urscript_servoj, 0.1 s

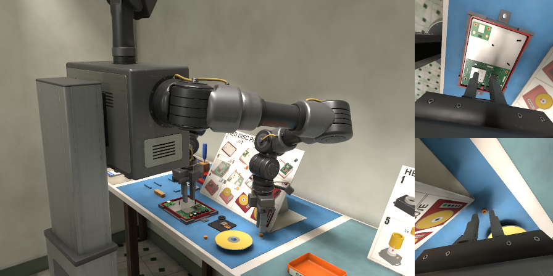R joints 83 31 -117 117 -65 -19 27, 401 -220 37, 0 1 -100, -57 -82 0, 24. L joints 84 6 -115 122 -70 -20 112, 336 72 63, 1 -2 -100, 100 -4 1, 24. Torso joints 797. Base. Camera -483 -906 622, 66 71 -25, 73 -68 1
servoj([1.4404, 0.5421, -2.0391, 2.0355, -1.1257, -0.3303, 0.4768]) # right
rq_move(200) # right
servoj([1.4624, 0.1008, -2.0136, 2.1370, -1.2169, -0.3484, 1.9573]) # left
rq_move(200) # left
set_torso([0.797])
set_base([0.000, 0.000, 0.0000])

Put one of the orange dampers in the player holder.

servoj([1.4404, 0.5408, -2.0390, 2.0350, -1.1262, -0.3302, 0.4776]) # right
servoj([1.4934, 0.2877, -1.9902, 2.1451, -1.1667, -0.3244, 1.8490]) # left
